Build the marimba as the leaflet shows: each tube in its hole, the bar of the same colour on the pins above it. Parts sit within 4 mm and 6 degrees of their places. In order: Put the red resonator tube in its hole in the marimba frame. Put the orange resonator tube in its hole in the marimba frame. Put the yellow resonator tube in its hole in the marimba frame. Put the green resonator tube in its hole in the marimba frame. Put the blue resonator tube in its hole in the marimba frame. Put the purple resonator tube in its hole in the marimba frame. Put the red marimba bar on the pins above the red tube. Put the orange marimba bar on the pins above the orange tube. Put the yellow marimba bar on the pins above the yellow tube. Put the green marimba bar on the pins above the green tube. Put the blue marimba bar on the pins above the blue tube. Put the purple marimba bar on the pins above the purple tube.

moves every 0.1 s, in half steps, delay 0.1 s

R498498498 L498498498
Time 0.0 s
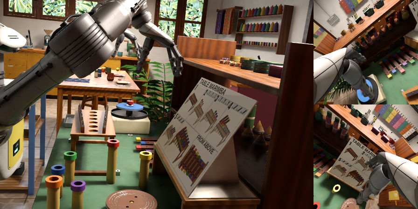C512 R504523498500600500598500519104t509490633i525612635m507613635r489613631e463506414 L467523631500600500402500481104t509510633i525388635m507387635r489387631e379529651

hold
Lr499511501
Lr499545493
Li501500500r500564468
Lr501555443
Lr502526449
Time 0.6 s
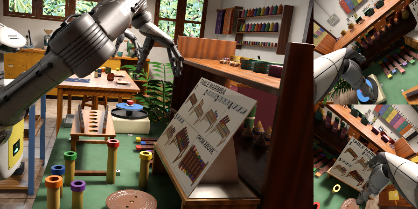C512 R504523498500600500598500519104t509490633i525612635m507613635r489613631e463506414 L467523631500600500402500481104t509510633i525388635m507387635r487431623e379529651

hold
hold
Lr500500497
hold
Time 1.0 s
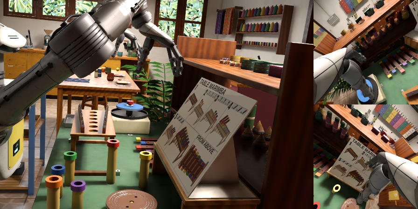C512 R504523498500600500598500519104t509490633i525612635m507613635r489613631e463506414 L467523631500600500402500481104t509510633i526388635m507387635r489457572e379529651

Rr500489501
Rr499455493
Ri501500500r499437468
Rr500445443
Rr501474449
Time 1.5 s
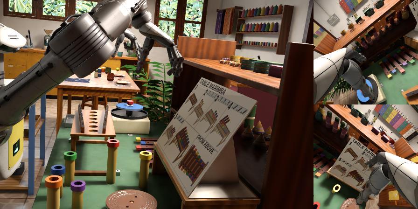C512 R504523498500600500598500519104t509490633i525612635m507613635r488569623e463506414 L467523631500600500402500481104t509510633i526388635m507387635r489457571e379529651

hold
hold
Rr500500497
B498503496
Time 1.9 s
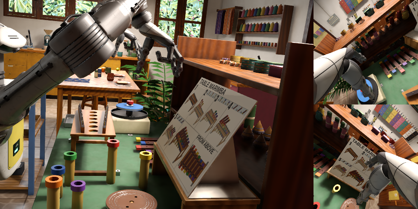C512 R504523498500600500598500519104t509490633i526612635m507613635r489543573e463506414 L467523631500600500402500481104t509510633i526388635m507387635r489457571e379529651

B493510486
B486520473
B479530461
B474539450
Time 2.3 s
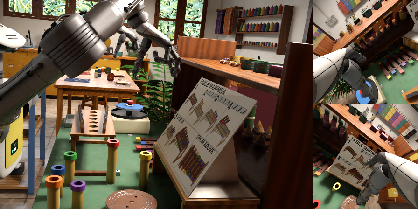C512 R501524495499600500599501515104t509490633i526612635m507613635r489543571e455506413 L470523629500600500401500485104t509510633i526388635m507387635r489457571e381529654

B470546441
B468550435
B466552432
B466553432
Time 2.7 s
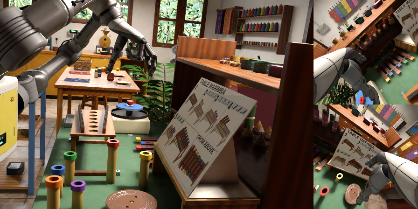C512 R481523488500600500600500497104t509490633i526612635m507613635r489543571e423506415 L474523626500600500400500503104t509510633i526388635m507387635r489457571e392529665

B467552433
B470547439
B474540448
B478532457
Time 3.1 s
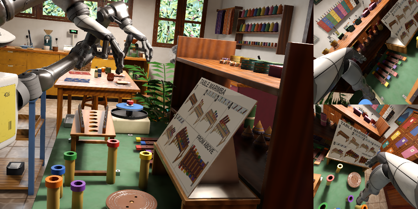C512 R458523485500600500597500478104t509490633i526612635m507613635r489543571e387506424 L479523622500600500403500522104t509510633i526388635m507387635r489457571e407529675

B484522470
R496500494 L496496494 B491513483
hold
hold
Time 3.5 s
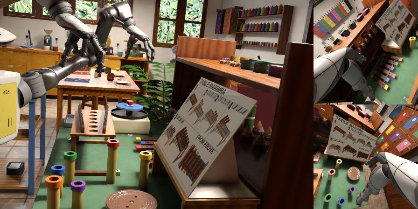C512 R448523484500600500595500468104t509490633i526612635m507613635r489543571e371506431 L482523618500600500405500532104t509510633i526388635m507387635r489457571e415529679

hold
hold
hold
hold
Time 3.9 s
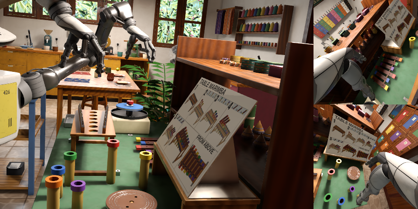C512 R448523484500600500595500468104t509490633i526612635m507613635r489543571e371506431 L482523618500600500405500532104t509510633i526388635m507387635r489457571e415529679

R498506502504500500500
R499514510510500501500 L498498496
R497522520518498501500e499510490
R494530534528498502500e493512485
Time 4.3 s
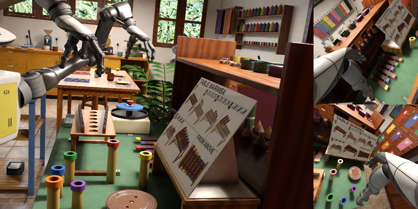C512 R448525486499600503595502468104t509490633i526612635m507613635r489543571e371507431 L482523618500600500405500532104t509510633i526388635m507387635r489457571e415529679

R489536543538502503500e495520482
R486540553546504507500e496526478
R480542563555506512500e494530474
R473536570567510517500e488532469
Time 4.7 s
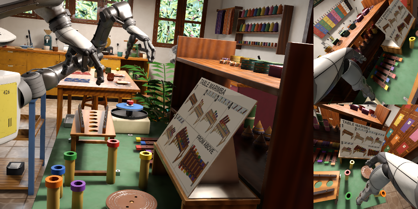C512 R446533496496596529594513469104t509490633i526612635m506613635r489543571e370510427 L482523618500600500405500532104t509510633i526388635m507387635r489457571e415529679

R469526576579516524500e486536469
R467508576586524532500e486538469
R471484574595532543500e486538469
R481456565603540551500e486536471
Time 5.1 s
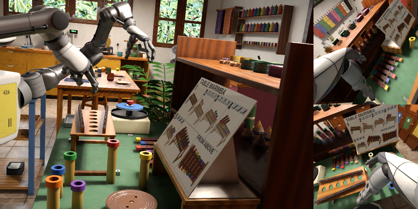C512 R440537515489565576585545474104t509490633i526612635m506613635r489543571e367517421 L482523618500600500405500532104t509510633i526388635m507387635r489457571e415529679

R499428548606544558500e488534477
R520406527608548566500e491528481
R540392507607550572500e499522488
R557390484607550576500e505518492
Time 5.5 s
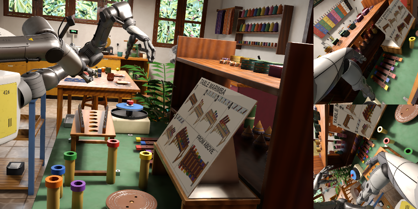C512 R441520528508491599551586504104t509490633i526612635m506613635r489543571e364522416 L482523618500600500405500532104t509510633i526388635m507387635r489457571e415529679

R571398463607548580500e508514497
R582418446604546584500e512510501
R585450432602546587500
R581484426600546591500
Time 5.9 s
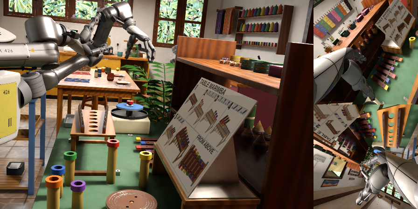C512 R458496520561447559509578562104t509490633i526612635m506613635r489543571e365523416 L482523618500600500405500532104t509510633i526388635m507387635r489457571e415529679

R573520427596546593500e516506505
R563552432590546593500e520508505
R546582439584546594500e520506505
R528600448581548596500e520504507
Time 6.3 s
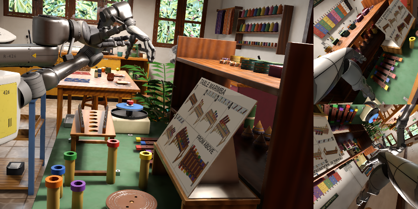C512 R477501502599485502501519598104t509490633i526612635m506613635r489543571e367523417 L482523618500600500405500532104t509510633i526388635m507387635r489457571e415529679

R507610460577552596500e521502512
R488610473572556591500e523500514
R475598486566558585500e527498516
R468580496557556576500e531500518
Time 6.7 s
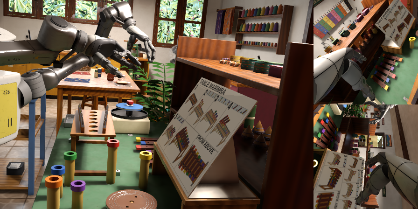C512 R480528492578559480542475587104t509490633i526612635m506613635r489543571e371524419 L482523618500600500405500532104t509510633i526388635m507387635r489457571e415529679

R464562501546552565500e529502518
R464548503536546555500e527502516
R468534504531542546500e523502514
R470526506523538538500e523502514
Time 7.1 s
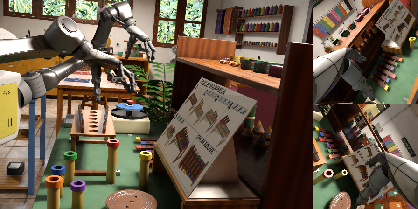C512 R471544493531594487582480554104t509490633i526612635m506613635r489543571e376524422 L482523618500600500405500532104t509510633i526388635m507387635r489457571e415529679

R474520504516532531500e519502513
R480514505512524525500e517502511
R484508503509518517500e513502509
R488504501505512510500e508502505
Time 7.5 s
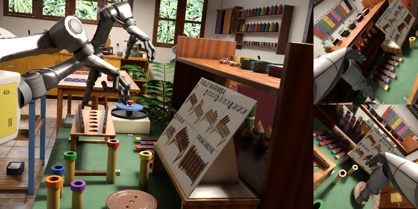C512 R465550494505600498595496530104t509490633i526612635m506613635r489543571e380525424 L482523618500600500405500532104t509510633i526388635m507387635r489457571e415529679

hold
hold
hold
hold
hold
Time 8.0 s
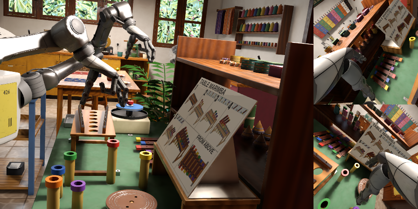C512 R464551495500600500597500525104t509490633i526612635m506613635r489543571e380525425 L482523618500600500405500532104t509510633i526388635m507387635r489457571e415529679

R494498498
hold
hold
R496498498
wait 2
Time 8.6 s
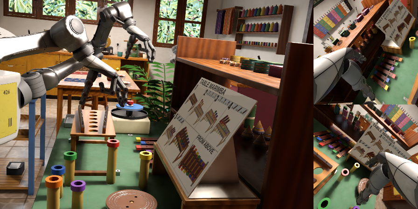C512 R463550495500600500597500525104t509490633i526612635m506613635r489543571e380525425 L482523618500600500405500532104t509510633i526388635m507387635r489457571e415529679

R501498508t501505501i500496501m500496500
R507502517t501509501i500493501m500493500
R508518523t502511500i500490500m500490500
R510534525t502510500i500490500m500490500
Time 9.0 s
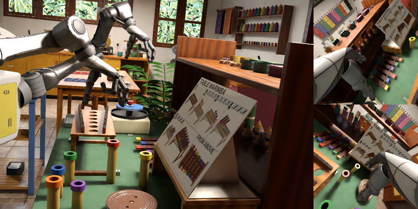C512 R465551497500600500597500525094t510497634i526606636m506608635r489543571e382525426 L482523618500600500405500532104t509510633i526388635m507387635r489457571e415529679

R510542525t502509500i500491499m500489500
R510542525502500500500t502510500i500491500m500489500
R510542527t502511500i500490500m500489500
R510544527t502511500i500489500m500489500
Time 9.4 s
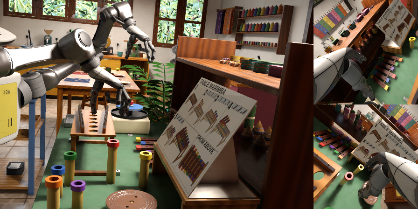C512 R468561503500600500597500525069t512509634i526594635m506594635r489543571e387528428 L482523618500600500405500532104t509510633i526388635m507387635r489457571e415529679

R510542527t500502500i500498500m500498500
R510542525t500511499i499494499m500494499r500501498
R510542523t500499500i500498500m500498500r501500500
R509542521t500499500i500499500m500499500e521518514
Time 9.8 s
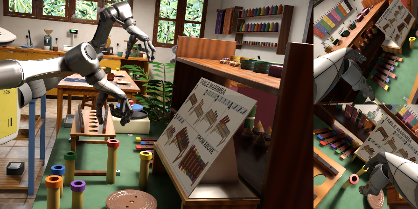C512 R470571509499600500597501525052t513519634i525586635m506586635r489544570e392533431 L482523618500600500405500532104t509510633i526388635m507387635r489457571e415529679

R505538514t500509499i500494500m500495499r501500500
R501532508t500501500i500499500m500499500r500500501
R498530502t500506500i500497500m500497500r499500500
R496530500t499495501i500502500m500501501r499500501
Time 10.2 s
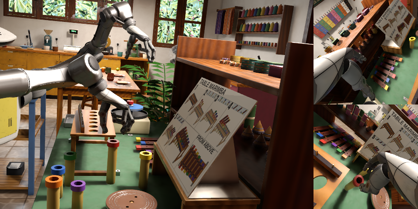C512 R472579512500600500597500525045t514522634i525582635m506583635r490543571e395537432 L482523618500600500405500532104t509510633i526388635m507387635r489457571e415529679

R496522498
R498510498
R498502500
hold
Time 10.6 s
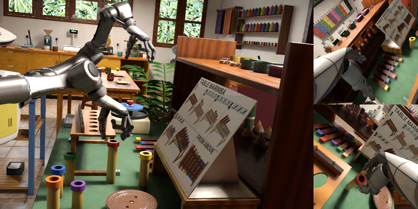C512 R472583512500600500597500525049t513518634i525584635m506583635r489543571e396540432 L482523618500600500405500532104t509510633i526388635m507387635r489457571e415529679

hold
hold
R498514500t501505500i500497500m500496500
R498530500500502498500t501506500i500495500m500495500
R498528500t501506500m500495500
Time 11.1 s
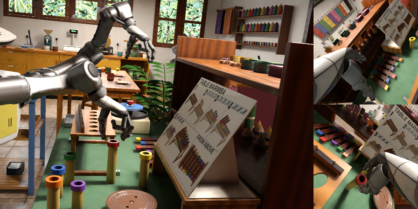C512 R472585512500600500597500525049t513519634i525583635m506583635r489543571e396541432 L482523618500600500405500532104t509510633i526388635m507387635r489457571e415529679

R498516500t501505500i500495500m501495500
R498506500t501505500i500495500m501495500
Rt501505500m500495500
Rt500501500i501500500m500499500
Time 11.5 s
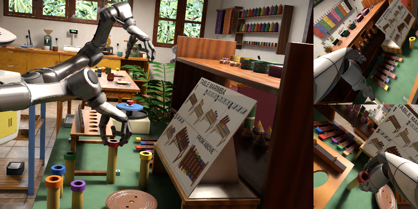C512 R472589513500600500597499524036t514525635i525577635m507576636r489543571e397544431 L482523618500600500405500532104t509510633i526388635m507387635r489457571e415529679

Rt501508498i500498499m500497498r500500499
Rt501514497i499494499m500495498r500500497
Rt502518495i499491498m500492497
Rt501517496r500500497
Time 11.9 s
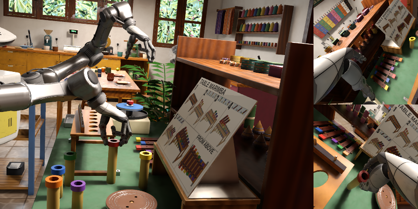C512 R472589513500600500597499524033t515527634i526577635m507575635r489543570e397544431 L482523618500600500405500532104t509510633i526388635m507387635r489457571e415529679

Rt501517496i499490498m499491498r500500497
R496494498t501516496r500500497
R496486498t501517496r500501497
R498470500t501517496m500493498r500501497
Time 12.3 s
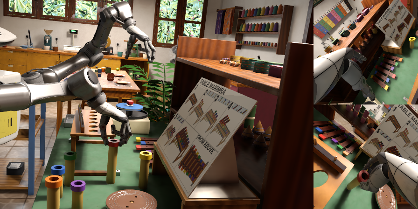C512 R472589512500600500597499524032t515528634i526576635m506574635r489543566e397544431 L482523618500600500405500532104t509510633i526388635m507387635r489457571e415529679

R498454500t501517496r500501497
R496430504500496500500t501517496r500501497e495456512
R494412506500492500500t501517496i498490498r500501497
R493398510500492500500t501517496r500501498
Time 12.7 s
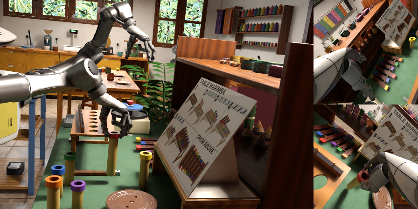C512 R472579513500600500597500525031t515527634i526576635m506574635r489545563e396538432 L482523618500600500405500532104t509510633i526388635m507387635r489457571e415529679

R493394512500492500500t501517496r500501499
R493392512500490500500t501517496r500501499
R491392513500490500500t501517496
R488396523500490500500t501517496
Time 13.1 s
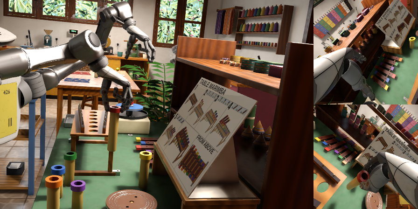C512 R471556515500600500595500532031t515527634i526576635m506574635r489546560e394526437 L482523618500600500405500532104t509510633i526388635m507387635r489457571e415529679

R484402535500490500500t501517496e503448544
R476420556500490500500t501517496
R467438576498490500500t500517496
R464460588500490498500t500517496
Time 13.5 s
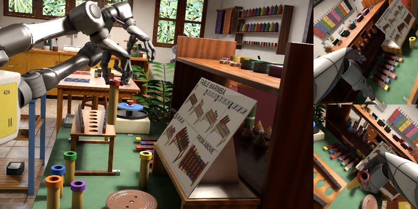C512 R468536524500600500592500539031t515527634i526576635m506574635r489546560e395515445 L482523618500600500405500532104t509510633i526388635m507387635r489457571e415529679

R461480594500490498500t500517496
R459492595500490500500t500517496
R457496597500490500500t500517496e516480557
R457500597502492500500t500517496e514480559
